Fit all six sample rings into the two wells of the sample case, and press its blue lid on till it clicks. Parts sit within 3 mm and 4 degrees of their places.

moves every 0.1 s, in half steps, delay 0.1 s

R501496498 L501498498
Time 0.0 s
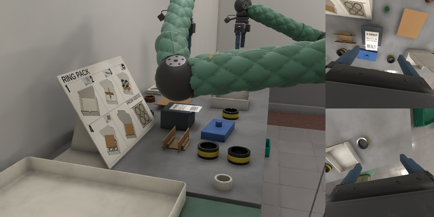C517 R599553703500600500542500591110e716544706 L515545577500600500542500591110e507542463

B500498500
B501492500
B503485500
B504478500
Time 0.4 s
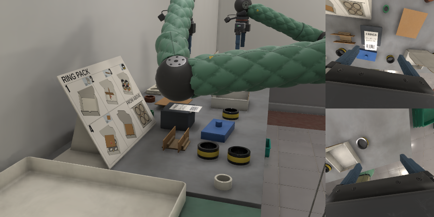C517 R599553705500600500542500591110e717544707 L515545579500600500542500591110e507542465

B505470500
B506464501
B507458501
L501496496 B508454500
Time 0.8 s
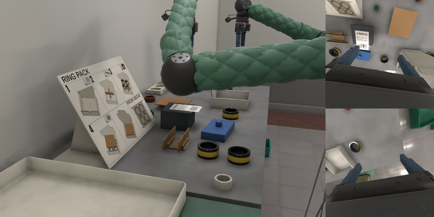C517 R603553719500600500542500591110e720544719 L519545593500600500542500591110e511542477

B508451500
B509448500
B509448500
R501496496 B509448500
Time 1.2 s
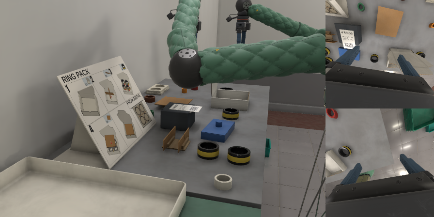C517 R609553740500600500542500591110e725544740 L525545614500600500542500591110e516542497

B508449501
B508452500
B508455500
B507461500
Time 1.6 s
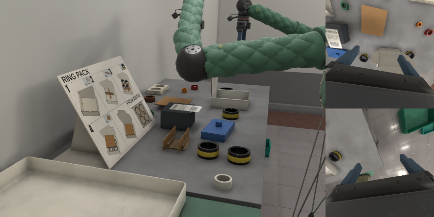C517 R614553761500600500542500591110e731545761 L530545635500600500542500591110e522542518

B505466500
B504472500
B504480501
B503486500
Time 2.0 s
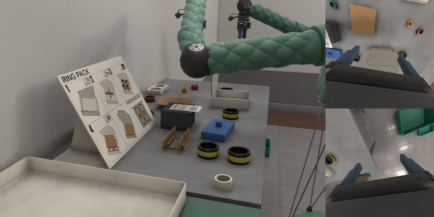C517 R618553774500600500542500591110e734545776 L534545648500600500542500591110e526542532

hold
hold
hold
hold
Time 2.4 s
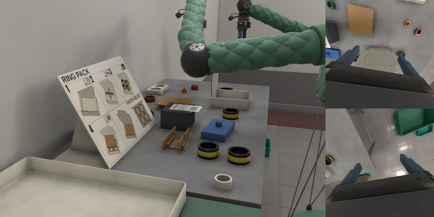C517 R618553776500600500542500591110e735545780 L534545650500600500542500591110e527542536

hold
hold
L501498498e497474497
Le495450481
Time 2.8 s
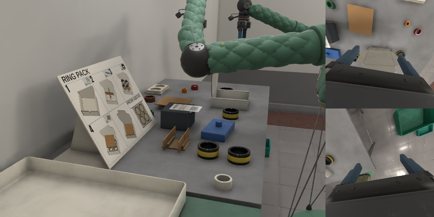C517 R618553777500600500542500591110e736544780 L535545651500600500542500591110e527542536

Le495440483
Le496436486
Le498434484
Re484510500 Le499438490
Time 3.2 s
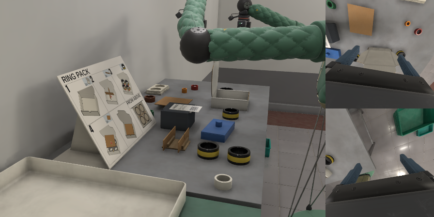C517 R618553776500600500542500591110e735545780 L535546650500600499542501591110e526529531

Le502438491
Le503442495
Le505438495
R501496496 Le506438500
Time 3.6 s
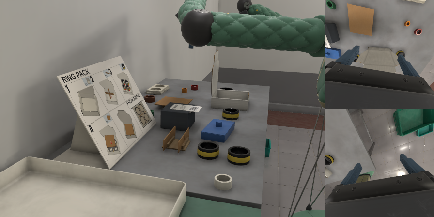C517 R618553776500600500542500591110e735544779 L535545651500600499542501591110e527514527

Le508440498
Le509440502
Le511438503
Le512440507
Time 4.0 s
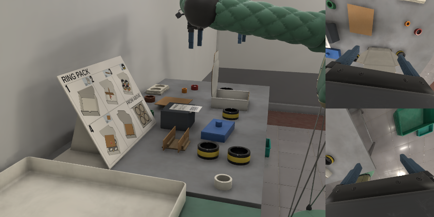C517 R618553776500600500542500591110e735545779 L535545651500600500542500591110e529500524

Le513442509
Le513444511
Le509464512
hold
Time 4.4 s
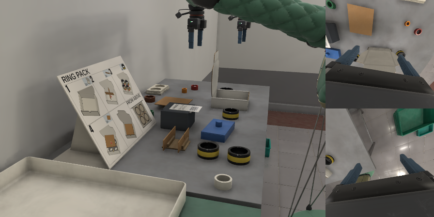C517 R618553776500600500542500591110e735545779 L535545651500600500542500591110e532485524

hold
hold
L492504488500500500460
L481514476502502499460
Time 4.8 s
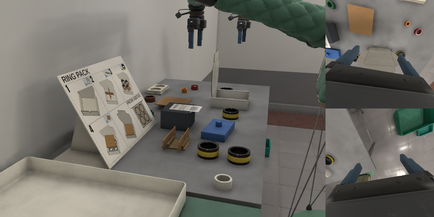C517 R618553776500600500542500591110e735545780 L534545650500600500542500591110e533484524

L462530461502512499460
L447542448500522500500e494538469
L433550444500528500467e494540464
L429552445501532502500e495542468
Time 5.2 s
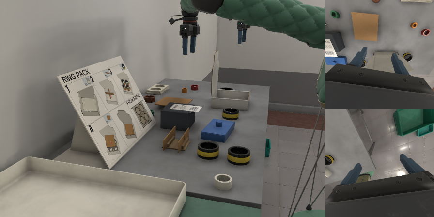C517 R618553776500600500542500591110e735545780 L525553642501600500552500586060e532489516

L426554443501534502500e496546470
L429552447500534500500e497542474
L429552445500532500500
L426554441501532502500
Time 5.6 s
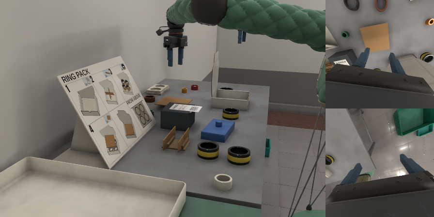C517 R618553776500600500542500591110e735545779 L508565630501600500572499570056e532497507

L429554438501534502500
L435552435501534502500e501536479
L439552429500534500500e503532474
L447550427500532500500e506532469
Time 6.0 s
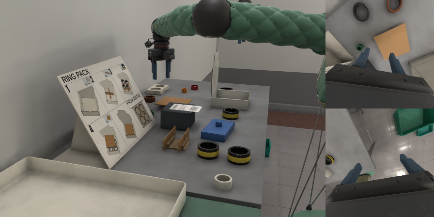C517 R618553776500600500542500591110e735545779 L493578617500600500587499549056e533506498

L459550424501530502500e508534467
L467548426501530502500e509530466
L478542434501526502500
L487536445500520500500
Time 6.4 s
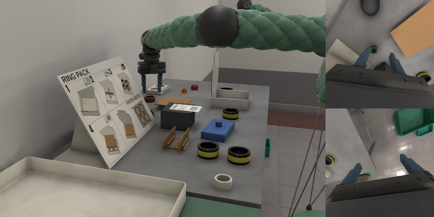C517 R618553776500600500542500591110e735545779 L484589601500600501596499528056e536512488

L492532457500514500500
L496528470
L500522484
L500518494
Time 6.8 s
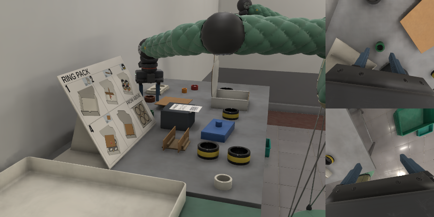C517 R618553776500600500542500591110e735545779 L482596594500600501598500519056e538516482

L501512496
L501504498500502500500
L501500498
hold
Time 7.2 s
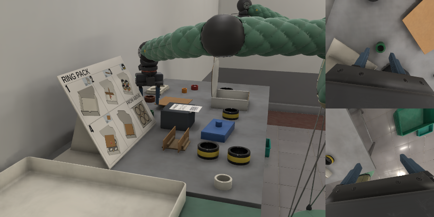C517 R618553776500600500542500591110e735545779 L482599593500600500598500519056e538517482

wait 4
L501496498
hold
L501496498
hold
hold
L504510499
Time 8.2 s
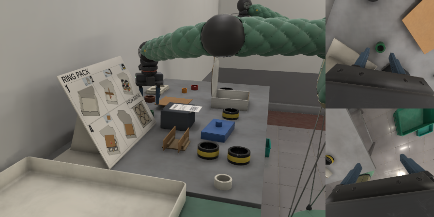C517 R618553776500600500542500591110e735545779 L482598593500600500598500519056e538517482

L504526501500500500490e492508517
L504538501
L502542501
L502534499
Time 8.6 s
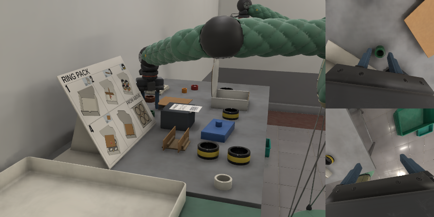C517 R618553776500600500542500591110e736544779 L483605594501600500598499519046e537518483

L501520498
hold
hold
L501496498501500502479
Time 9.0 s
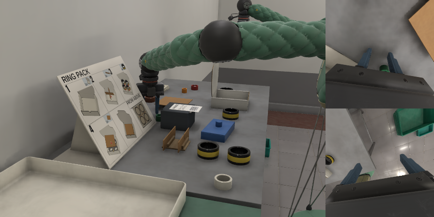C517 R618553776500600500542500591110e736544779 L483609594500600500598500519046e537521483

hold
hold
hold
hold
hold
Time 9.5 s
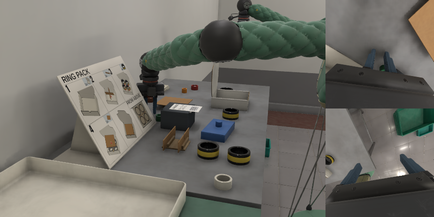C517 R618553776500600500542500591110e736545779 L483609594500600500598500519025e537521483

L503482497500500500523
L509466495
L513456494
L513454494500498500500e499482504
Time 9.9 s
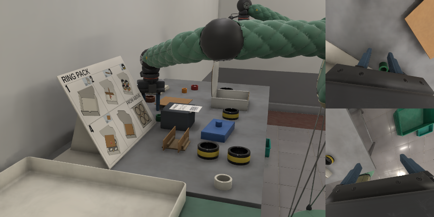C517 R618553776500600500542500591110e736544779 L484605593500600500598500519048e538520482

Re482514501 L511462493499486498500
L509470494499476498500
L509476494500468500500
L508478492500464500500
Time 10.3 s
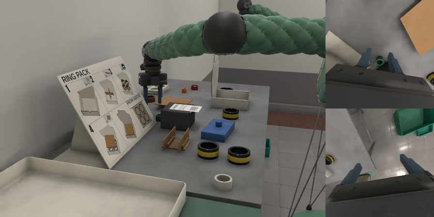C517 R618553776500600500542500591110e735545779 L486597593500600500594500534048e539515480

L508476492500464500500
L510478491500464500500
L511480489500462500500
L511482487502462499500
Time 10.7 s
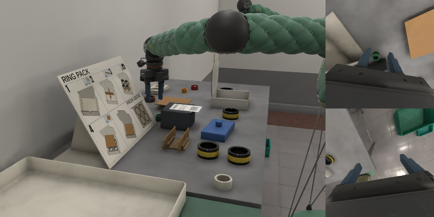C517 R618553776500600500542500591110e735545779 L488593591500600500583500556048e540514478

L512484484502464499500e503496495
L512486482500464500500e504492493
L512488482500464500500e503496495
L513494480500464500500
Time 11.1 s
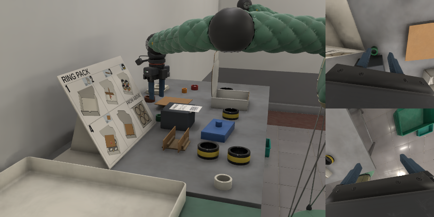C517 R618553776500600500542500591110e735545779 L490590588500600500564500577048e542513474

L513498478500464500500
L513502478500462500500
L511506480500462500500
L509510481499464498500
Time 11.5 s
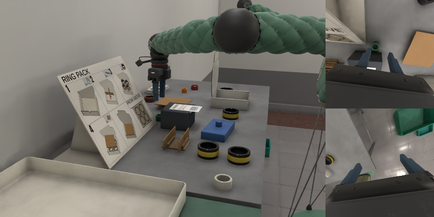C517 R618553776500600500542500591110e735545779 L493590584500600500540500592048e544513470

L507514481499464498500e499504502
L504516484500464500500e499502502
L501518489501462502500
L500520492500466500500
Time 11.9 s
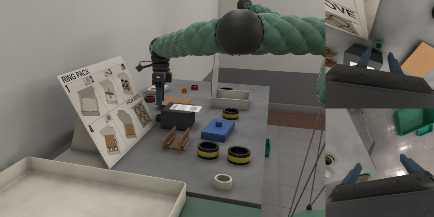C517 R618553776500600500542500591110e735545779 L494594581500600500513500599048e546514468

L500518494500478500500
L498514494500490500500
L499508496500496500500
L499504498
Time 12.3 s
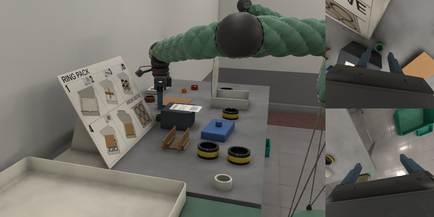C517 R618553776500600500542500591110e735545779 L493598580500600500499500600048e546516468

hold
hold
hold
L501512498
L499528498
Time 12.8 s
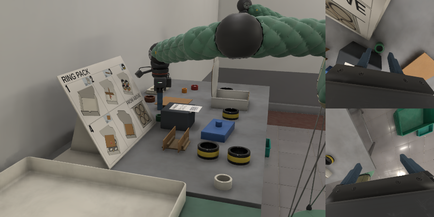C517 R618553776500600500542500591110e735545779 L493599580500600500498500600048e545516468

L499538498
L501542498e491514513
L501532498e492510515
Re486510502 L501518498e491508511
